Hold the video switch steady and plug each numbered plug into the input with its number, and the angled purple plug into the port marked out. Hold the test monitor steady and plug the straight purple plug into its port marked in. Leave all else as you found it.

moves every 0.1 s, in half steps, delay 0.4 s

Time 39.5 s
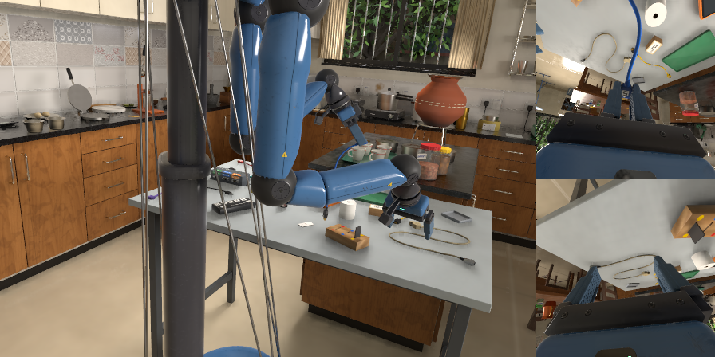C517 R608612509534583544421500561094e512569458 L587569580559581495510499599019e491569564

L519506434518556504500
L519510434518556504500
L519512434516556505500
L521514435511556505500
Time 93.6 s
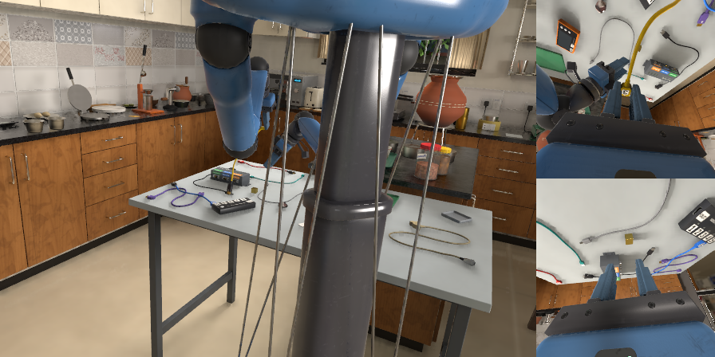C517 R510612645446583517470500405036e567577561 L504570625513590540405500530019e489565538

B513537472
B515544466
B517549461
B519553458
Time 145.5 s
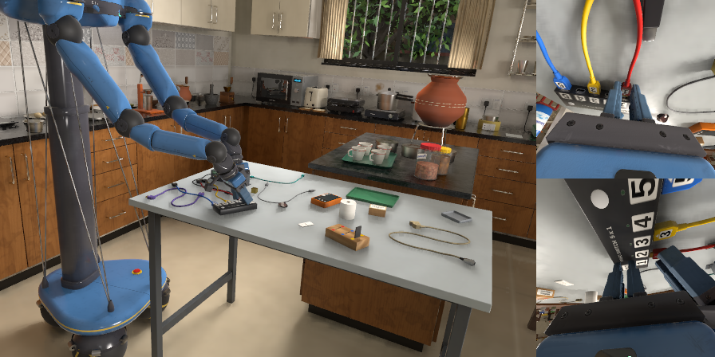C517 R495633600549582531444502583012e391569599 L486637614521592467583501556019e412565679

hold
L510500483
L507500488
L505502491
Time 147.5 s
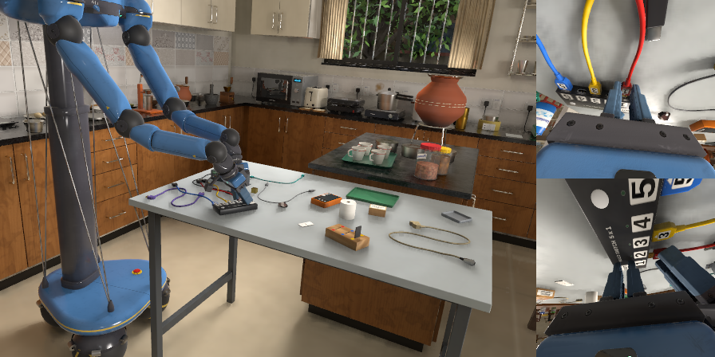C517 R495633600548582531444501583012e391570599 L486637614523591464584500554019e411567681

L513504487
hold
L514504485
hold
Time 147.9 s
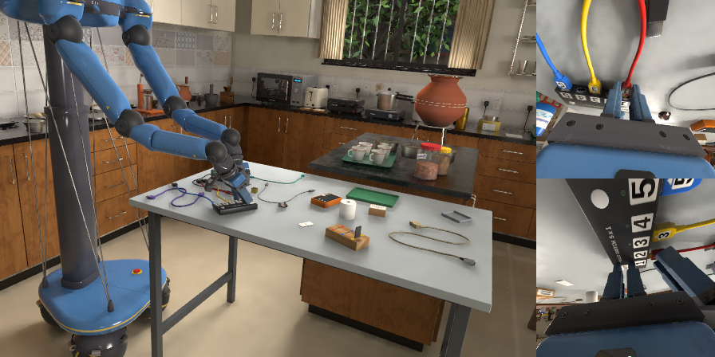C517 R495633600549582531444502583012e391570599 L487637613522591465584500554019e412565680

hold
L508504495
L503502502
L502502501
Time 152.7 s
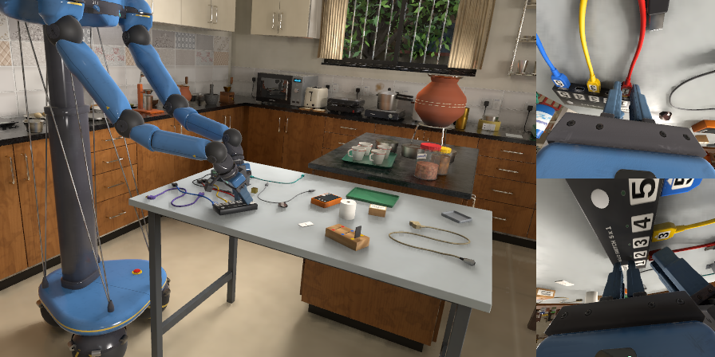C517 R495633600549582531444501583012e391570599 L488637612521592466584500554019e414563678

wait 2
L509494489
L510494487
L511492486
L514492485
L515492483
L516494482
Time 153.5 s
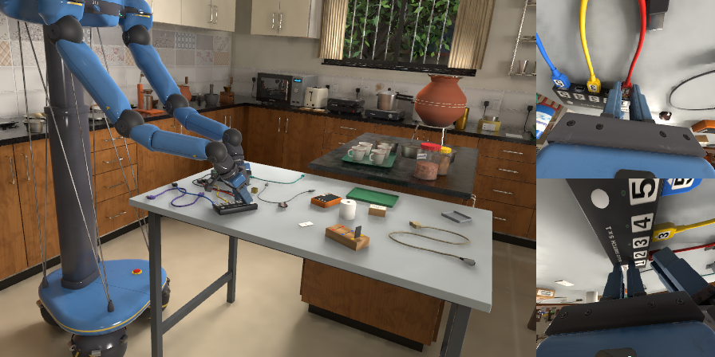C517 R495633600548582531444501583012e391570599 L488637612521592467584500554019e414563678

L517496480493500496500
L516498482
L514500485
hold
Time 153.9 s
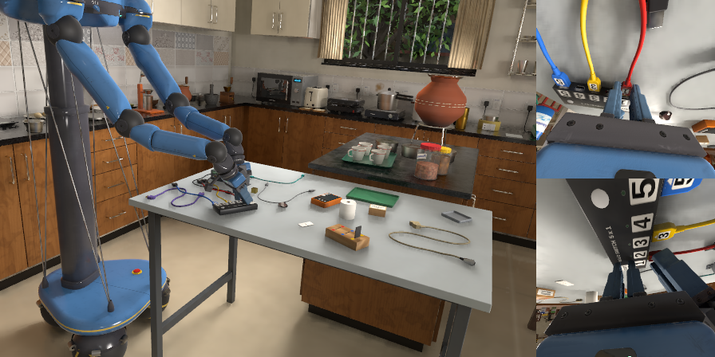C517 R495633600549582531444502583012e391570599 L488636612521592467584500554019e415561677

hold
L509500489
L505502496
L504502498
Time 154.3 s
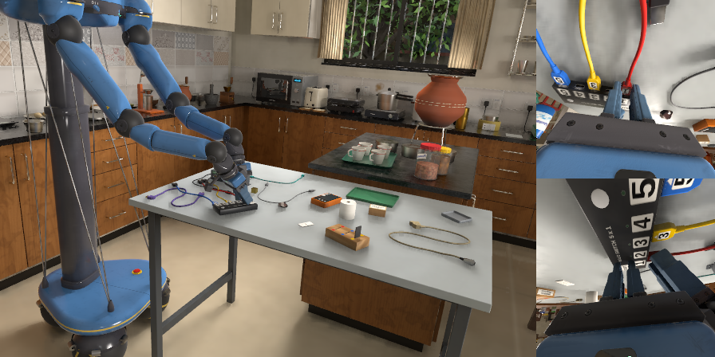C517 R495633600549582531444502583012e391569599 L488636612521592466585500553019e415561677

L503502499
hold
L503500499
hold
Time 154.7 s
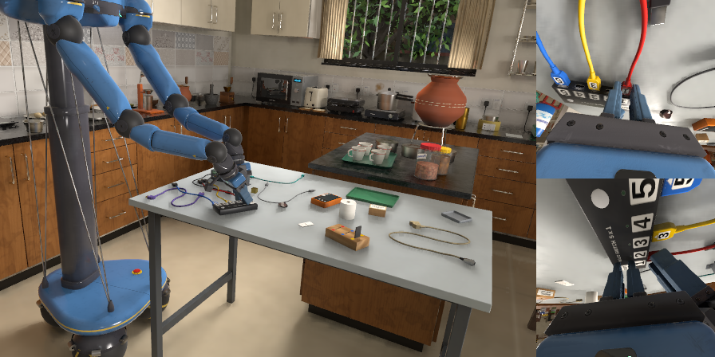C517 R495633600548582531444501583012e391570599 L488636612522591465584500554019e414563678

hold
hold
L504502498
L505502496500500500512
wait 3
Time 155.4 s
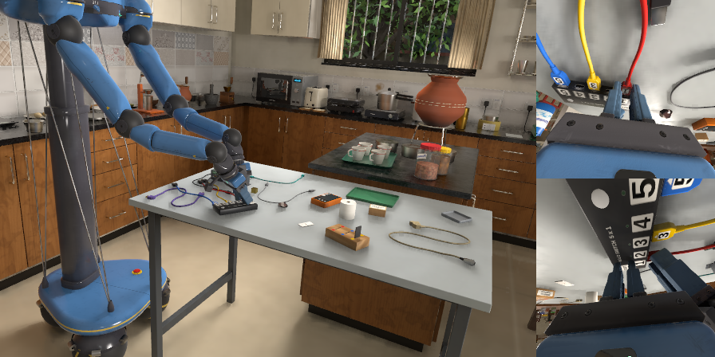C517 R495633600548582531444501583012e391570599 L488636612523591465584500554019e414564678

L504502498499500502500
L506504499
R493532503
R495518504
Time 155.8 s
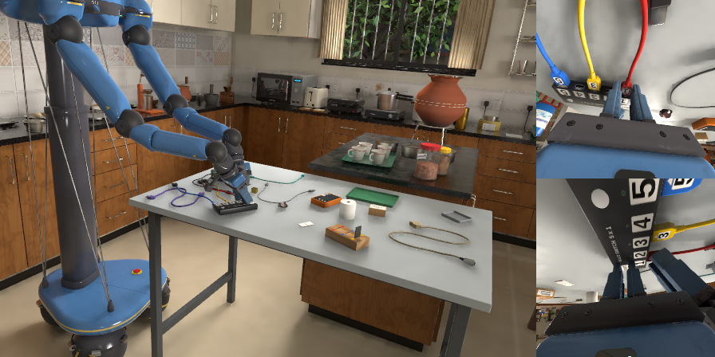C517 R495633600548582531444501583012e391570599 L488636611523591465584499554027e414563678

R498498503 L503502499
R500474504 L500486504
R501446503498498499500 L493466512
R481426505492490498500 L487444518
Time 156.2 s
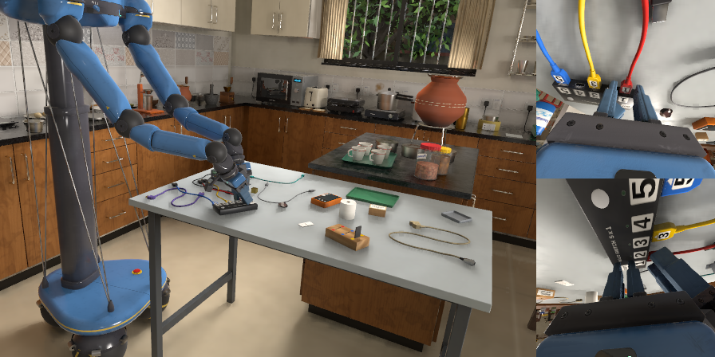C517 R495633600548582531444501583012e391570599 L489636611523591464584500554031e414563678

R459422510483478497500 L488432523
R437440515472466497500 L499442544
R423462518464456494500 L509464562
R416476519461452495500 L514484558
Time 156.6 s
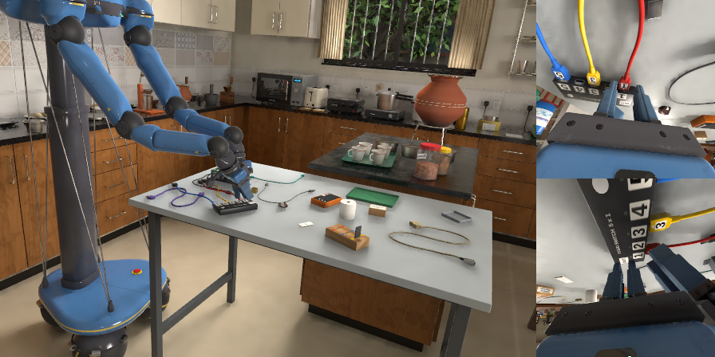C517 R495628600547583531444501583012e390571600 L489633612522591465584500554031e412566680

R413480519463450496524 L512496542
R408482516463450496500 L505502522
R404486514463450499532
R402492515463448499500
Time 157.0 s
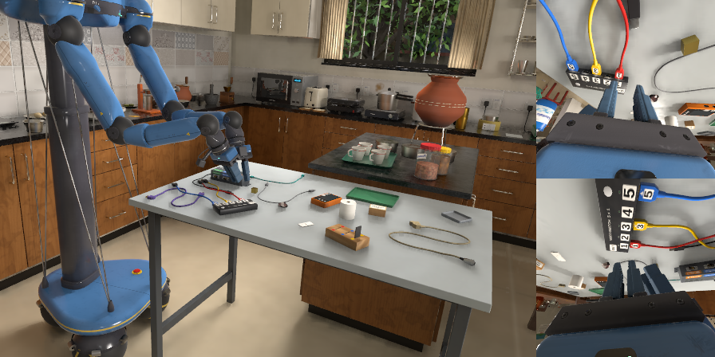C517 R482614603543587525426518565012e380578603 L488621622523591464584500554031e408571686

R400496514463446499500
R397498511465446500500
R395500510467446501500
R394502508467446501500
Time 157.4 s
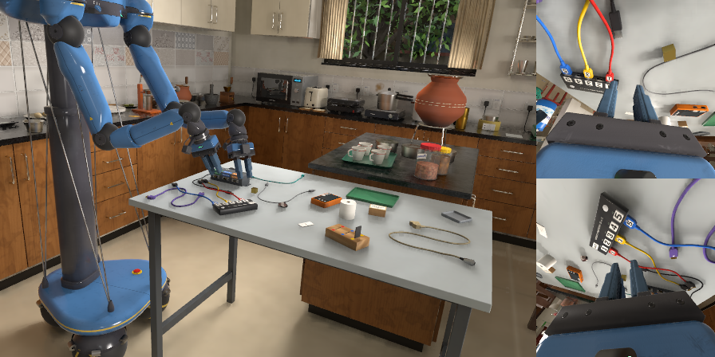C517 R462610607539591514410534526027e365584608 L490620627522591464584500554031e408572689

R397504507468444502500
R404512504469444504500
R411522504469444504500
R421536503469444504500
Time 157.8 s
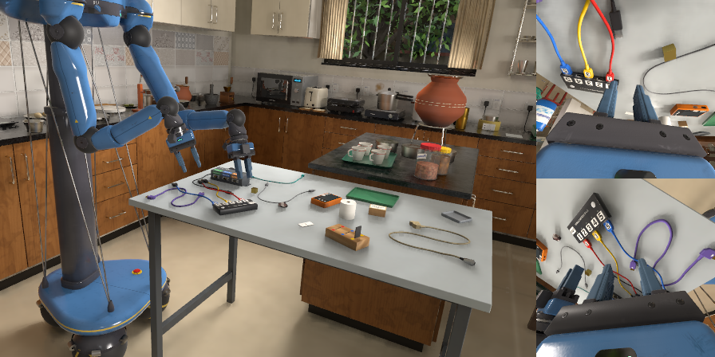C517 R439609609536593505409536478044e346589611 L490620627522591464584500554031e408572689

R428546503471444505500
R440550503475448506500
R450548502478456505500
R464540501483468504500
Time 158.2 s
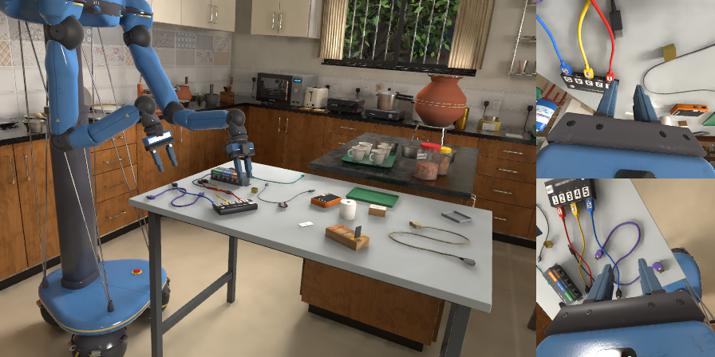C517 R418611611534594497428524435044e325589612 L490620627522591464584500554031e408572689

R478526501489480503500
R490512501494490501500
R497504501
hold
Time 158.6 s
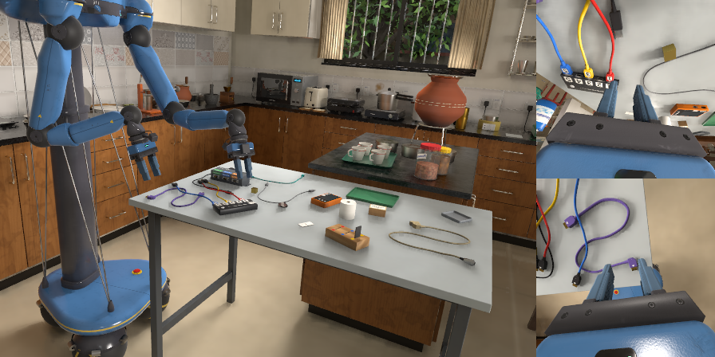C517 R404622611533594491459505409044e307585609 L490620627522591464584500554031e408572689

hold
hold
hold
L497498501
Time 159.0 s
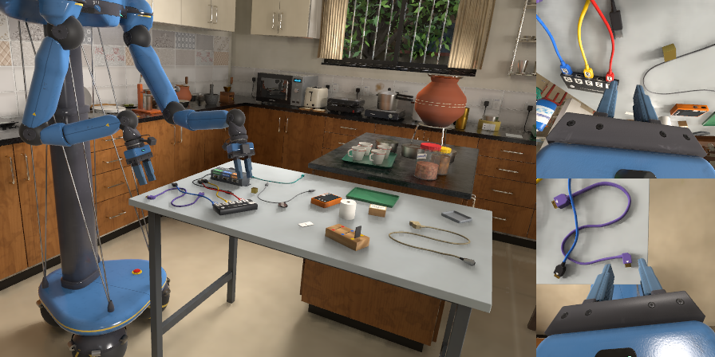C517 R401625611533594489468500405044e304583608 L490620627522591464584500554031e408572689

L494496501
L496496502
hold
hold
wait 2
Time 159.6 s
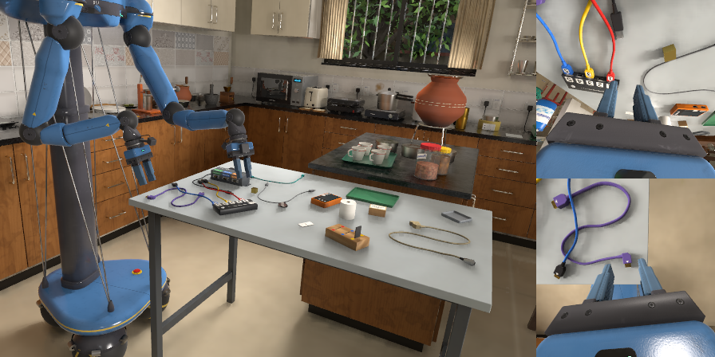C517 R401626611533594489468500405044e304583608 L489620627522591464584500554031e408573689

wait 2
R504512498500500500495
R509524496500498500490
R512532496
R513536494
R511532493
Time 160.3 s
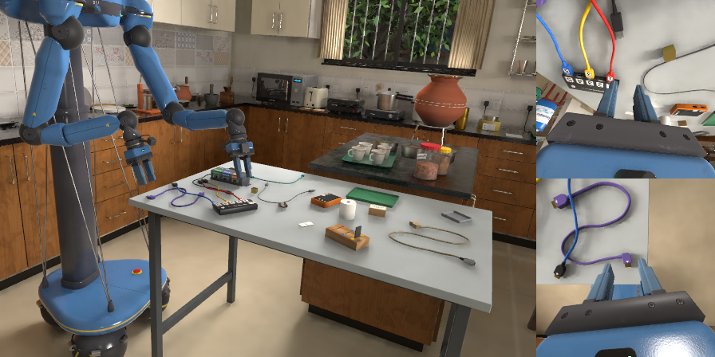C517 R401626611533594489468500405044e304583608 L489620627522591464584500554031e408573689

R509526496
R507522497
R506518499
R503510499
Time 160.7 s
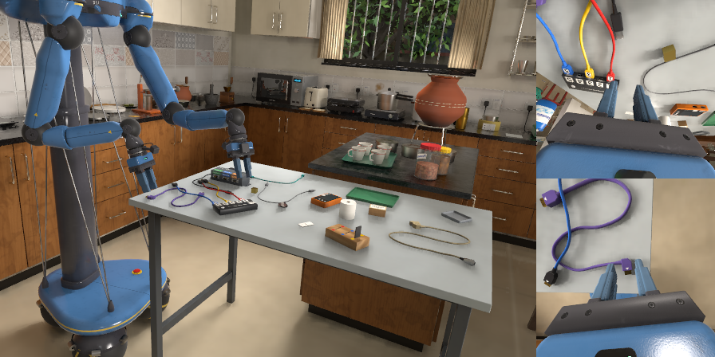C517 R404633610533594489469500405034e305584609 L489620627522591465584500554031e408573689

hold
hold
R500500500500498500466
hold
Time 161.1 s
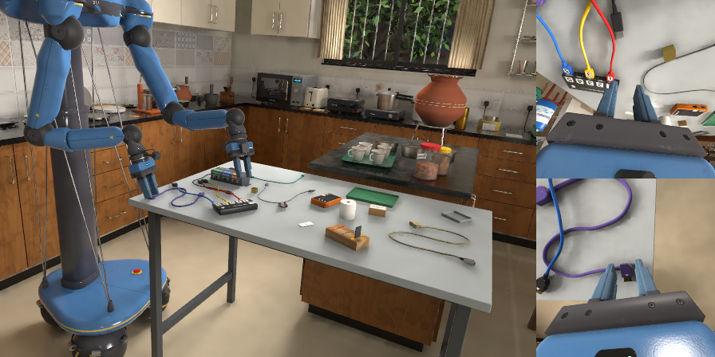C517 R405638609533594489469500405034e306584610 L489620627522591465584500554031e408573689

R500500500500500500500
hold
hold
hold
hold
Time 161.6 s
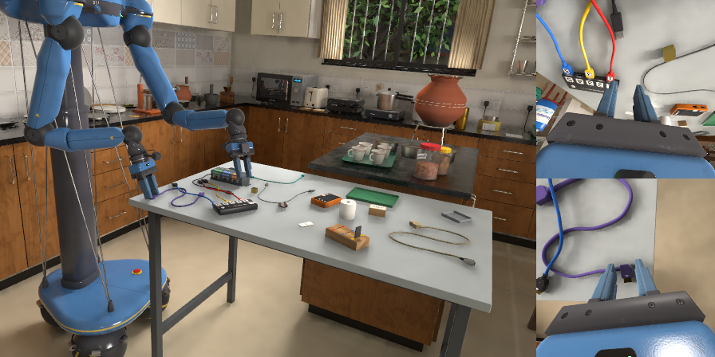C517 R406638609533594490469500405032e307585610 L489620627522591464584500554031e408573689

hold
L484492507499498497500
R500496500 L467484512498494496500
R502480501 L447480521498488496500
R506458501499500497500 L430474530497484493500
R519436500500500493500 L414476536495480492500
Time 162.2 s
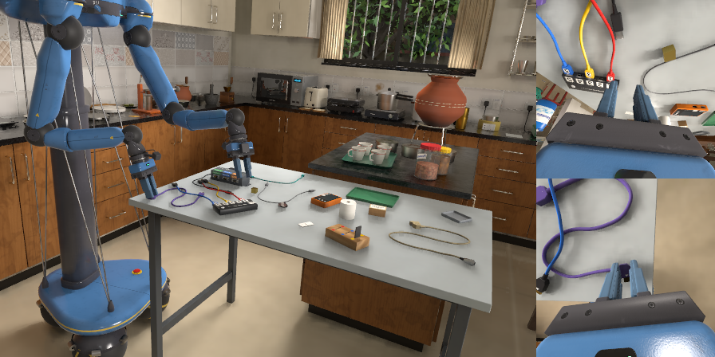C517 R406638609533594489469500405019e307585610 L489620627522591464584500554031e408573689

R534416498498500487500 L405482540494476491500
R546404498499500483500 L401490542492470490500
R553398498499500478500 L403496543492466490500
R557394495499500478500 L405496547490466489500
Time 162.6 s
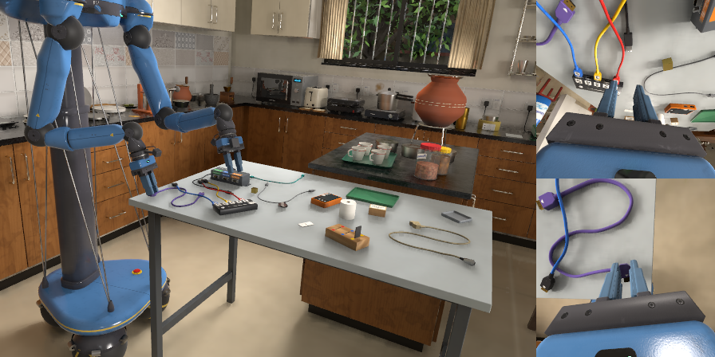C517 R406634609533594489469500405019e307585610 L478615632529589465580498561031e395580695

R559394496499500478500 L407494548490468489500
R559394496499502478500 L414496544492472490500
R559394496499502478500 L426498537491478492500
R558394498499500478500 L447500526491486495500
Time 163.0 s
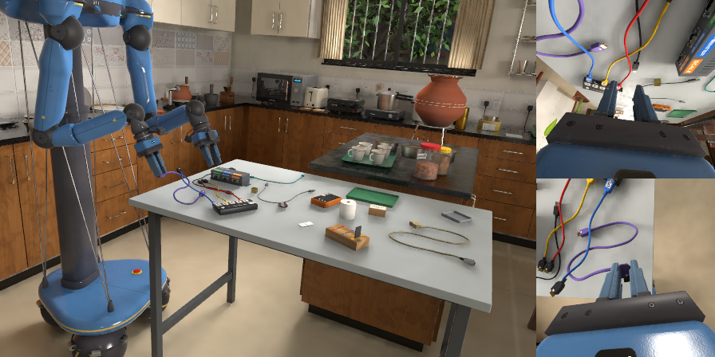C517 R416613609545589489470504405019e314587611 L456612641543584468564497577031e373588708

R556394497499500478500 L466500517495492497500
R557394495499500478500 L485500509498496499500
R557394495499500478500 L496502502500498500500
R556394497499500478500
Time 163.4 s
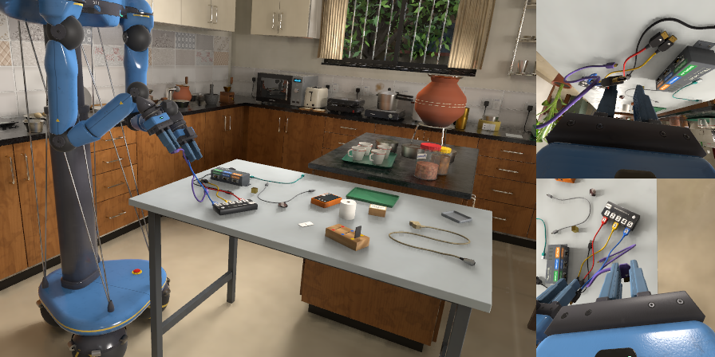C517 R429589608559580488470508405019e330589612 L437611651555578472546499589031e355589725

R556392497499500478500
R556392497499500478500
R555392499499500478500
R555394503499500478500
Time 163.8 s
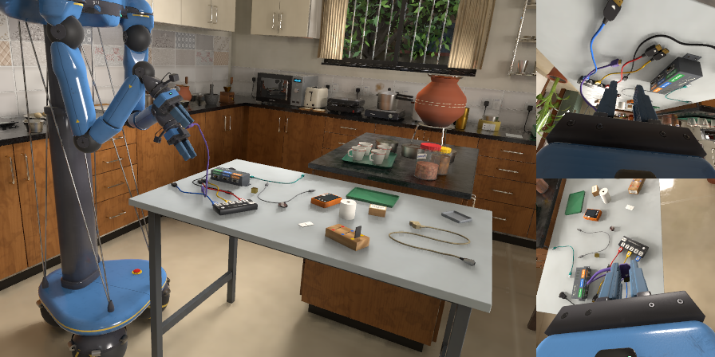C517 R441565607571569487472512405019e351588613 L433611654558577473542500591031e352588730

R558398510500500481500
R561404519500500488500
R564412530501502494500
R573432542504502498500
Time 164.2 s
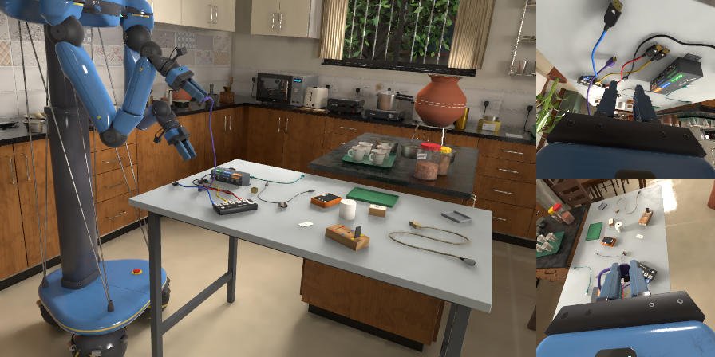C517 R454541606581557487474515405019e374581613 L433611654558577473542500591031e352588730

R580452549507502504500
R584480554509502512500
R586506558511504521500
R586526558512504526500
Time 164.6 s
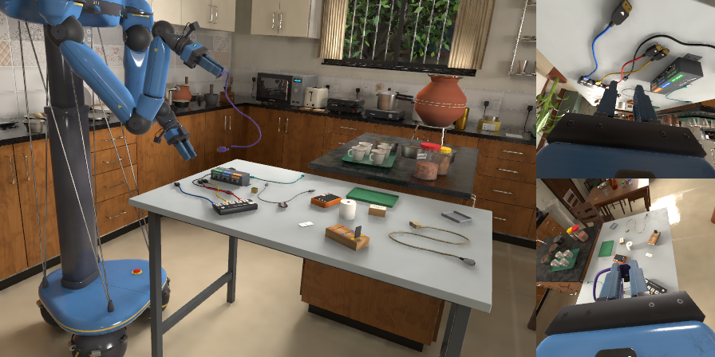C517 R468520610586549486475518405019e394568617 L433611653558577473542500591031e352588730

R581536559512504531500
R571548556510504530500
R558554550506502525500
R541546537504502517500
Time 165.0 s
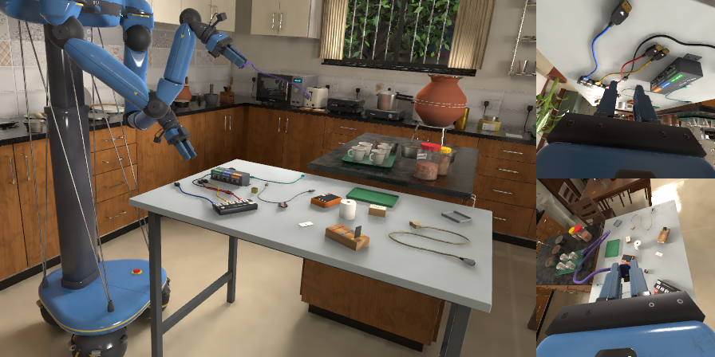C517 R487515622580558488470521407019e407553624 L433611654558577473542500591031e352588730

R526532523503502511500
R511516509
R501506503
hold
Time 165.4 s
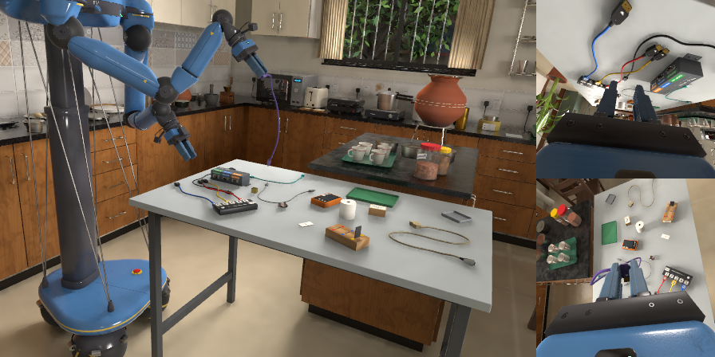C517 R503525634565575490463520409019e414541629 L433611654558577473542500591031e352588730

hold
hold
hold
hold
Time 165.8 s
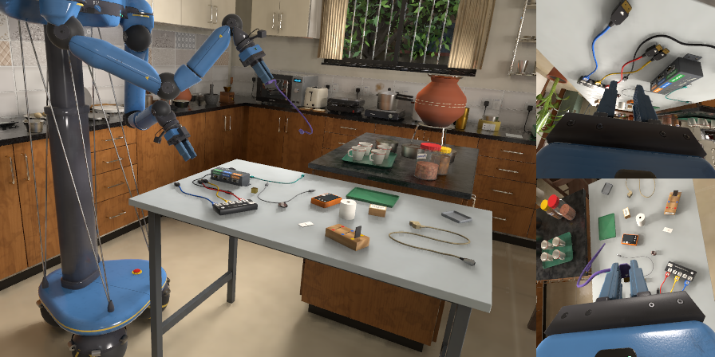C517 R506529637561579490461519410019e415539630 L433611654558577473542500591031e352588730

hold
hold
hold
hold
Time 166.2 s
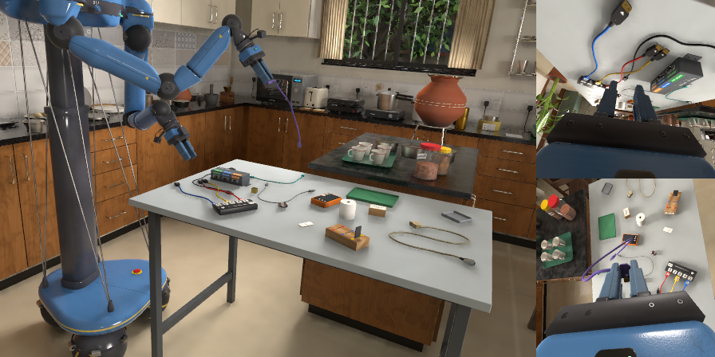C517 R506529637561578490461519410019e415539630 L433611654558577473542500591031e352588730

hold
hold
hold
hold
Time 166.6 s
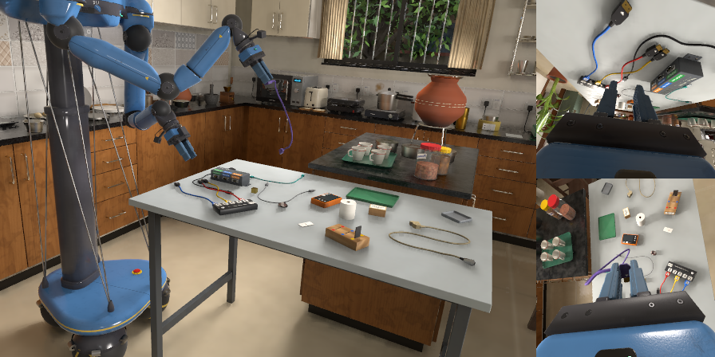C517 R506529637561579490461519410019e415539630 L433611654558577473542500591031e352588730

hold
hold
hold
hold
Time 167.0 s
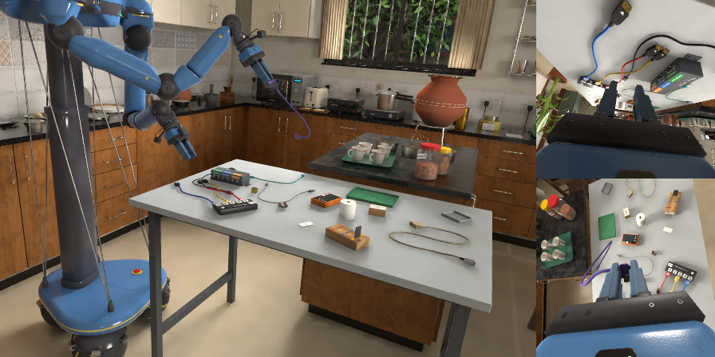C517 R506529637561578490461519410019e415539630 L433611654558577473542500591031e352588730

hold
hold
hold
hold
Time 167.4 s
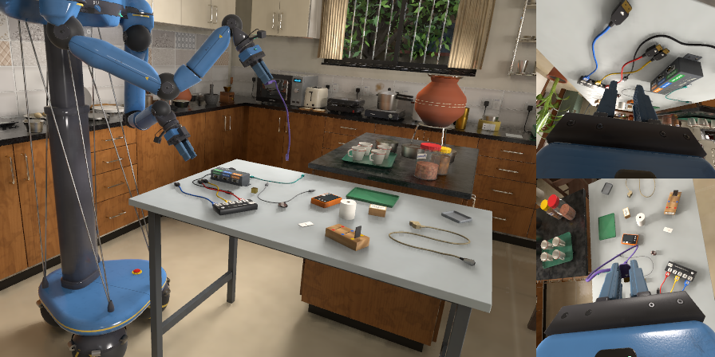C517 R506529637561579490461519410019e415539630 L433611654558577473542500591031e352588730

hold
hold
hold
hold
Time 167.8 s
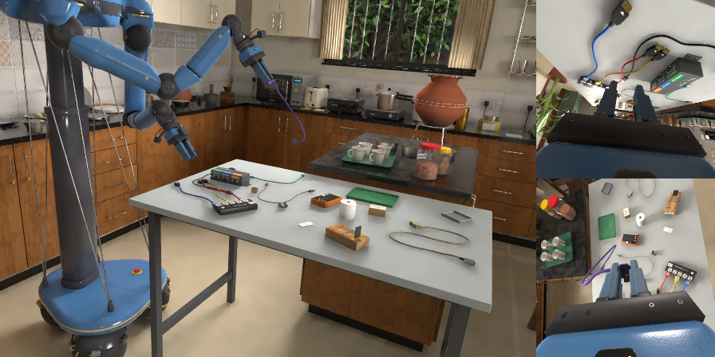C517 R506529637561579490461519410019e415539630 L433611654558577473542500591031e352588730

hold
hold
hold
hold
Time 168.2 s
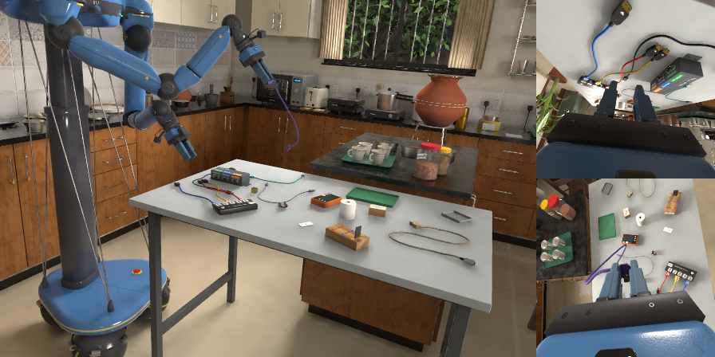C517 R506529637561579490461519410019e415539630 L433611654558577473542500591031e352588730

hold
hold
hold
hold
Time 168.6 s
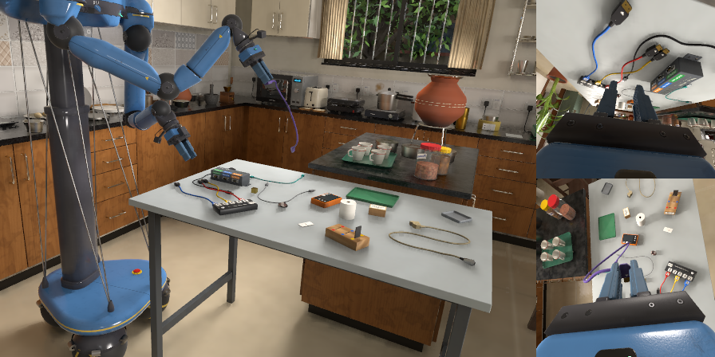C517 R506529637561579490461519410019e415539630 L433611654558577473542500591031e352588730

hold
hold
hold
hold
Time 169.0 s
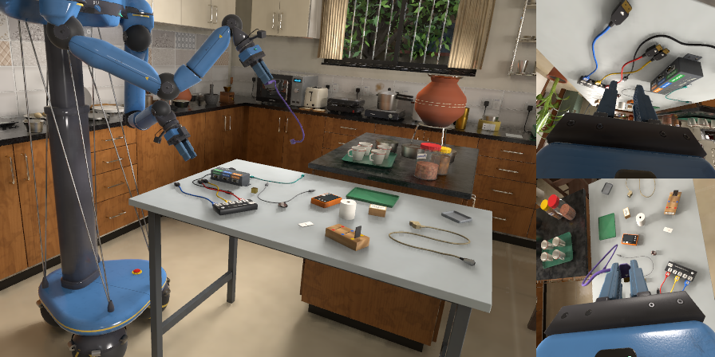C517 R506529637561578490461519410019e415539630 L433611654558577473542500591031e352588730

hold
hold
hold
hold
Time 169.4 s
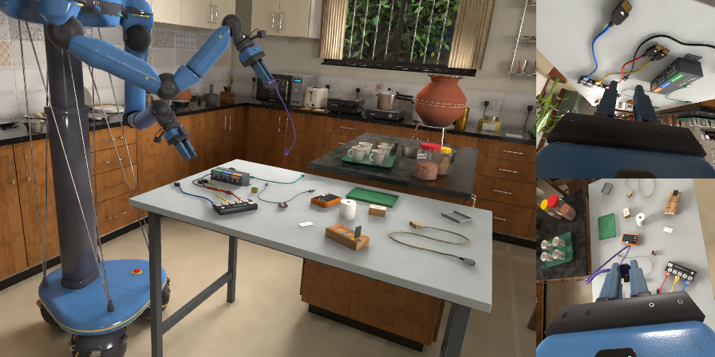C517 R506529637561579490461519410019e415539630 L433611654558577473542500591031e352588730

hold
hold
hold
hold
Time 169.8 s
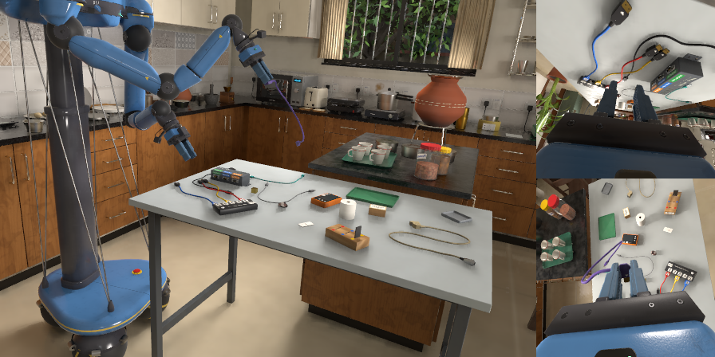C517 R506529637561579490461519410019e415539630 L433611654558577473542500591031e352588730

hold
hold
hold
hold
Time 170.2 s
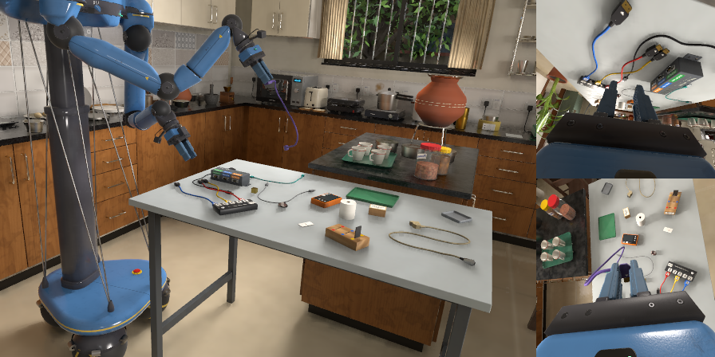C517 R506529637561579490461519410019e415539630 L433611654558577473542500591031e352588730

hold
hold
hold
hold
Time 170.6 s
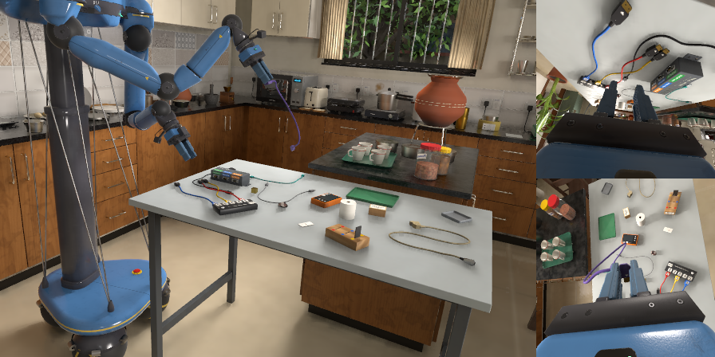C517 R506529637561579490461519410019e415539630 L433611654558577473542500591031e352588730

hold
hold
hold
hold
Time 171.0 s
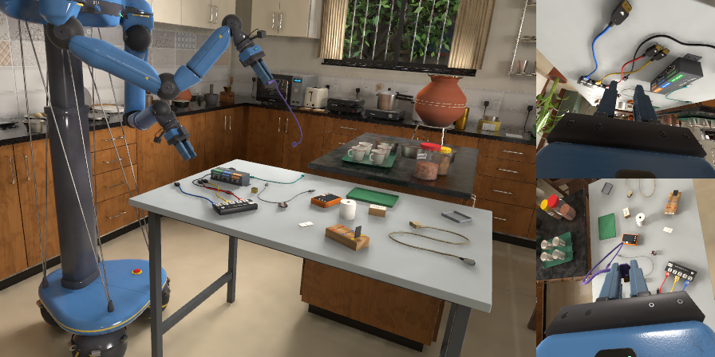C517 R506529637561579490461519410019e415539630 L433611654558577473542500591031e352588730

hold
hold
hold
hold
